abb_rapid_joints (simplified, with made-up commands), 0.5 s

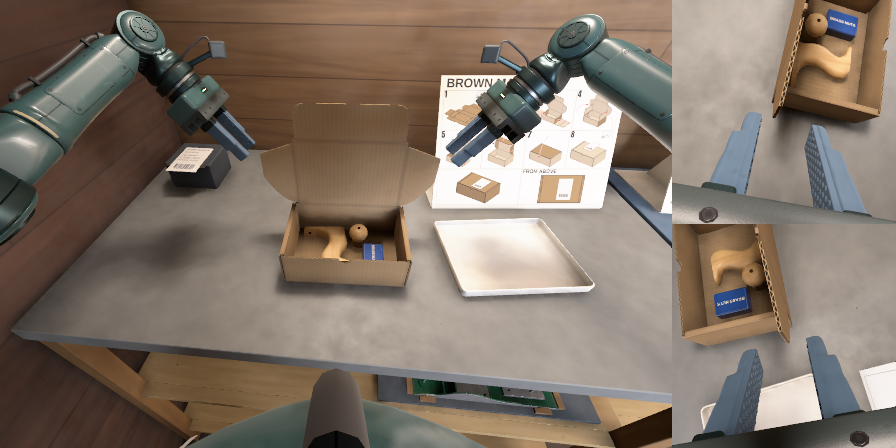R joints 87 40 -72 59 114 -89 -65, 591 -218 204, 2 59 -80, 100 -6 -2, 34. L joints 84 28 -61 48 104 -96 -68, 608 170 205, -5 -60 -80, -100 4 3, 34. Torso joints 402. Base. Head 0 43. Camera 112 0 475, 73 0 -68, 0 -100 0
T_ROB_R: MoveAbsJ [87.1,39.8,-72.2,59.1,113.7,-88.6,-64.9], v10, fine, tool0;
T_ROB_R: g_MoveTo 34.0;
T_ROB_L: MoveAbsJ [84.2,27.6,-60.9,48.0,104.1,-95.7,-68.5], v10, fine, tool0;
T_ROB_L: g_MoveTo 34.0;
Set_torso [401.7];
Set_base [0.0,0.0,0.0];
Set_head [0.0,43.1];

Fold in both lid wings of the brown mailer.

T_ROB_R: MoveAbsJ [83.3,39.7,-70.1,59.6,116.4,-85.2,-66.0], v40, fine, tool0;
T_ROB_R: g_MoveTo 22.0;
T_ROB_L: MoveAbsJ [81.1,26.9,-58.7,47.8,106.2,-93.1,-69.3], v30, fine, tool0;
T_ROB_L: g_MoveTo 22.0;
